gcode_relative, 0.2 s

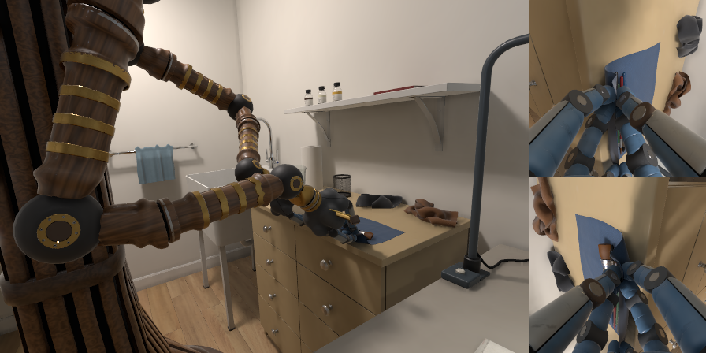R 553 -271 188, 77 3 -64, -47 71 -53, 0, tips 0 -6 182, 14 4 183, 2 12 181, -12 1 184. L 555 -98 187, 77 -6 -64, 50 68 54, 3, tips 0 9 183, 13 -2 182, 4 -14 180, -8 -2 183. Base. Camera 0 -781 494, 48 86 -18, 86 -50 -7

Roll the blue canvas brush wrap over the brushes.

T1 G91 G1 X5.0 Y0.1 Z3.5 A0.4 B3.1 C0.2 S0.0
T1 M100 (index) -0.7 -1.0 -0.4
T2 G91 G1 X5.2 Y0.0 Z4.0 A-0.2 B3.2 C-0.5 S0.0
